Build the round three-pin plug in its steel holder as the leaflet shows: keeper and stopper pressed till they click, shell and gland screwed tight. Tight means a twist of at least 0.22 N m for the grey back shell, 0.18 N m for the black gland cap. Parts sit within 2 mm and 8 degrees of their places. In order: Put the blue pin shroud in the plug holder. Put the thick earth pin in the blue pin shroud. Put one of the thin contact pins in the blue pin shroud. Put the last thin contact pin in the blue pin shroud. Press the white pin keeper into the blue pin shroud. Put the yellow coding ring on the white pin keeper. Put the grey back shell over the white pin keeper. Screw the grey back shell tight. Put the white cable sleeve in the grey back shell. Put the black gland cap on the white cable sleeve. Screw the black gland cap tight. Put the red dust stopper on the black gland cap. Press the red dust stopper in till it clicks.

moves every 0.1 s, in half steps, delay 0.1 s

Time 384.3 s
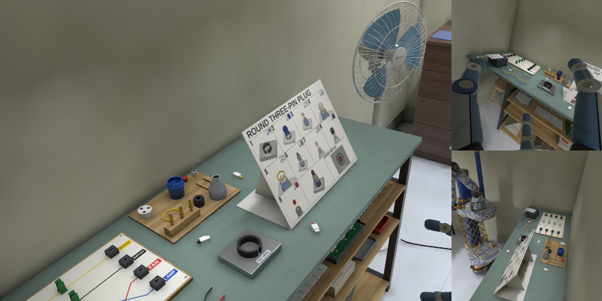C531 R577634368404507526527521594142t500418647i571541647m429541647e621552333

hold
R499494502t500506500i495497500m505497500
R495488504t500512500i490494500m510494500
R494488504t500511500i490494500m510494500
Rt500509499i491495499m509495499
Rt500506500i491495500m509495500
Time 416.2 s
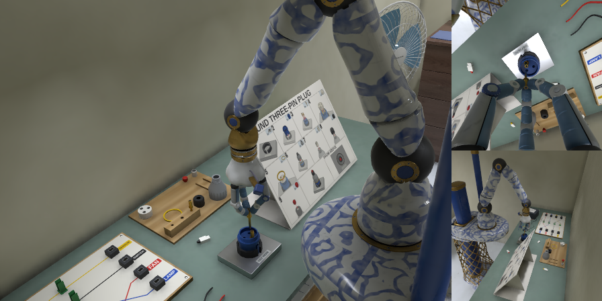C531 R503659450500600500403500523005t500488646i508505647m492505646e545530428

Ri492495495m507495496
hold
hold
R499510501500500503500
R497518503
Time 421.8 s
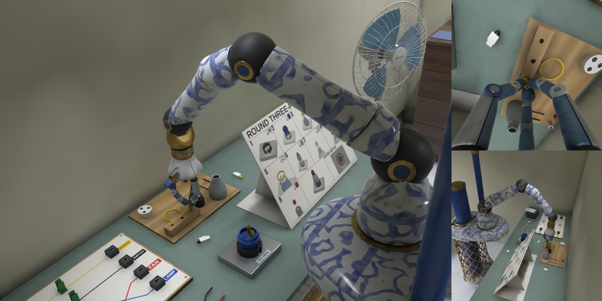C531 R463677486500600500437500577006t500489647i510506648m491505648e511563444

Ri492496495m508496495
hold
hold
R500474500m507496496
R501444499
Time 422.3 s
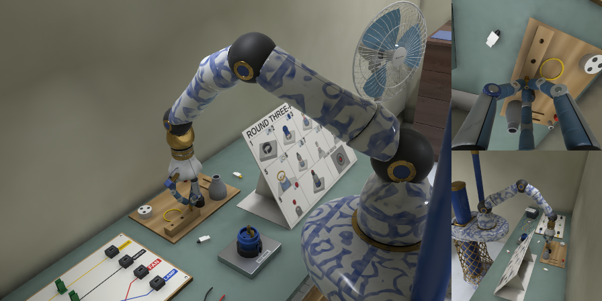C531 R463677486500600500437500577005t500489646i509505646m491505646e511563444

R509416492500498500500e526454475
R520400480499496499500
R541410456499492499500
R562432434499490499500
R578462419500488497500
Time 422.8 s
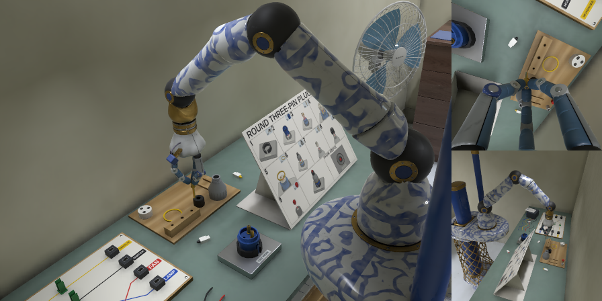C531 R469654480499600500433499574005t500489646i509505646m491505646e520549437

R584486411500488497500
R586498407499488499500
R586502407499488499500
R583508413499488499500
R574518423500490497500
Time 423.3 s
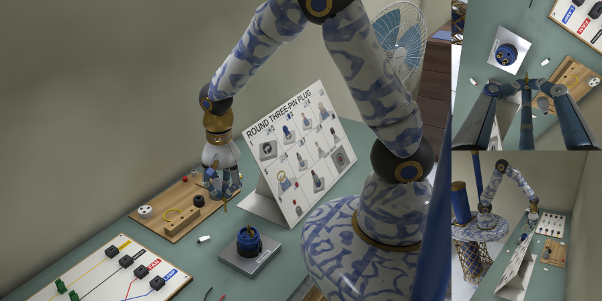C531 R491651456499600501425498567005t500489646i509505646m491505646e540533425

R545534452
R517546483
R501532499
R500510500
hold
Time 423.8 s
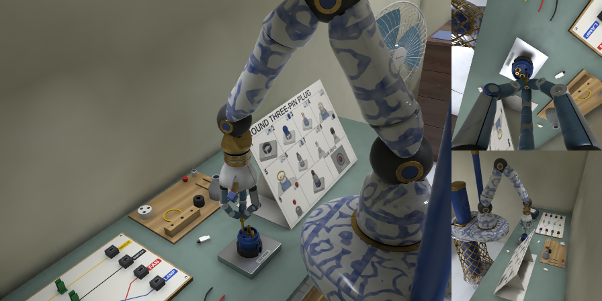C531 R499659447500600501423499564005t500489646i509505646m491505646e543531423

hold
hold
hold
hold
R501510501497500500500
R501518501496500498500
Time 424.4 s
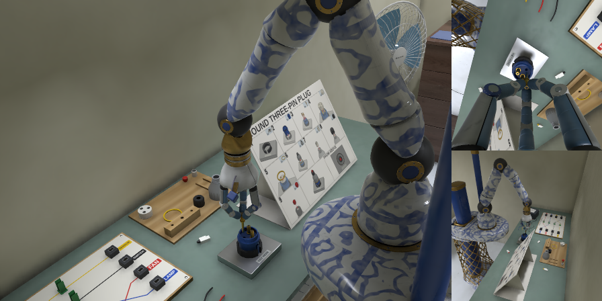C531 R499659447500600501423500564005t500489646i509505646m491505646e543531423

R500516500
R499510499
R500512500
R500516500
R500522500
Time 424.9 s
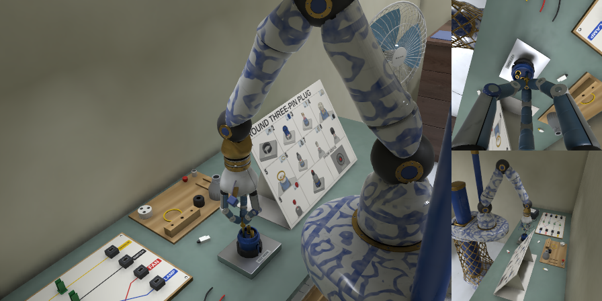C531 R499663447501600499423501564005t500489646i509505646m491505646e539533424

R500528500
R500530500
R500528500
R500520500
R500514500
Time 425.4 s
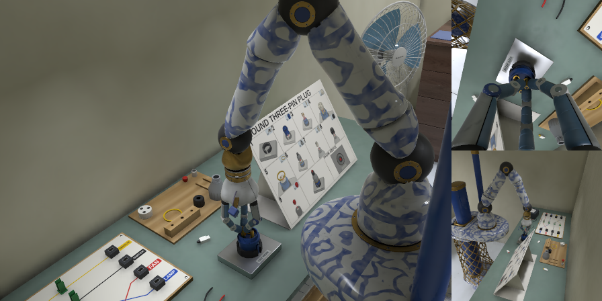C531 R499671447501600499423501564005t500489646i509505646m491505646e533537426

hold
hold
Ri493496496
hold
Rt500504498i495497497m505497497
R500500500500494500500t500501499i498499499m502499499
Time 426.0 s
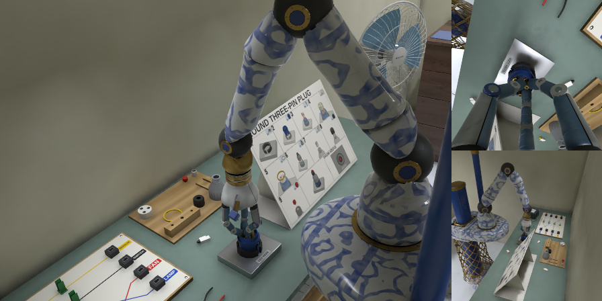C531 R499673447501600499423501564005t500489646i509505646m491505646e531538427

R500500500500490500500t500499500i500501500m499500500
R500498500t500499500i501501500m499501500
R500494500t500499500i501501500m499501500
R500490500t500499500
R501486499
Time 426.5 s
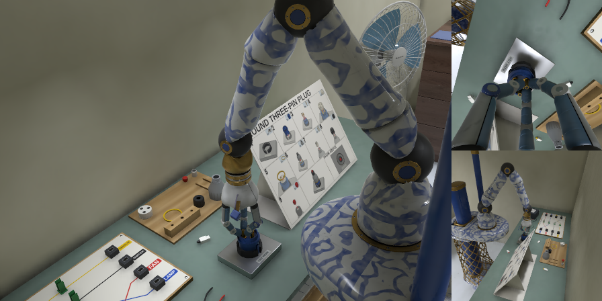C531 R499672447501600499421501561009t500487646i511506646m490506647e532538427

R501478499m498501500
R501474501i501500500
R500482503
Rt500499500i501501500
R499500499
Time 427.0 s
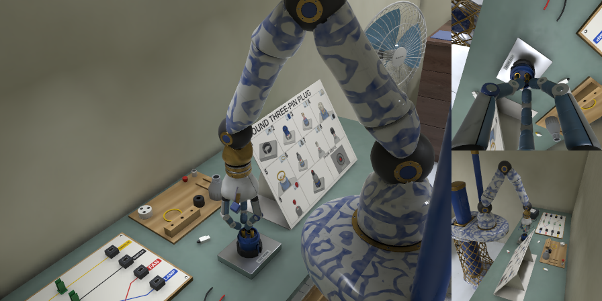C531 R499667447501600499421501561011t500487646i511506646m488507646e536535426

hold
R499496501t500497500i503502500m497502500
R491482508t500491500i508504500m492505500
R476468516503498503500t500486500i512507500m488507500
R449474532505496512500t500483500i515509500m485509500
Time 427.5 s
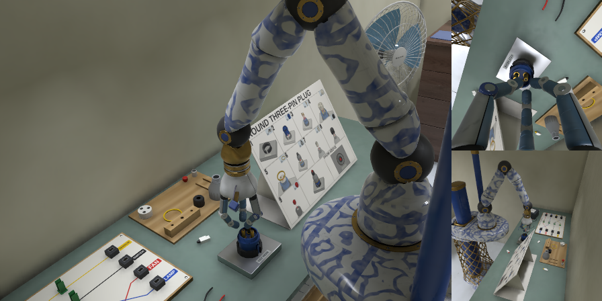C531 R498665448501600499421501561017t500483646i514508646m486508646e537534426

R422490548508496517500t500482500i517510500m484509500
R407500558510494523500m487507500e468520515
R403500560514492528500t500492500e469520519
R403500560514492525500
R403500562513494521500
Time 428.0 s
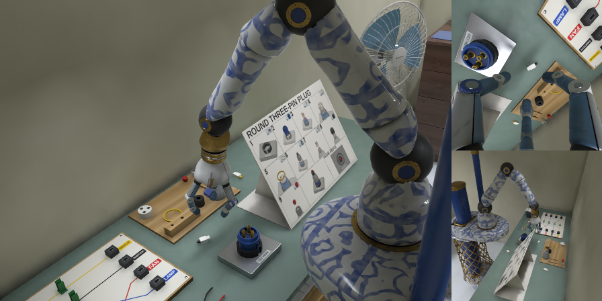C531 R477662461484599506419483556062t500461646i534520646m466519647e532538429

R401500564509494513500
R400500562505492506500
R397500562502492496500
R397502562498492489500
R405508558494492484500
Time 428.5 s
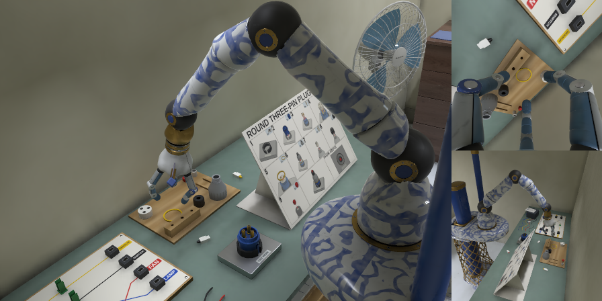C531 R450662478477597511417475549065t500459646i535520646m465520646e518550437

R413516556492494483500
R429536547492496485500
R446564535495496488500
R463574522496496493500
R482568510
